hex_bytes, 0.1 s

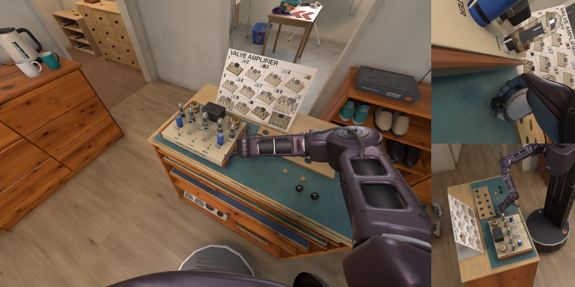R 157 586 407, 38 93 -2, 5 0 100, 18, tips 13 23 104, 20 54 105, 6 54 105, -8 34 52, -17 33 47. Base. Head 5 52. Camera 611, 0 79 62, 100 0 0

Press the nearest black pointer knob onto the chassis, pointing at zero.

800800800800800800F3E800800800800800800800800800800800800800800800800800800800800
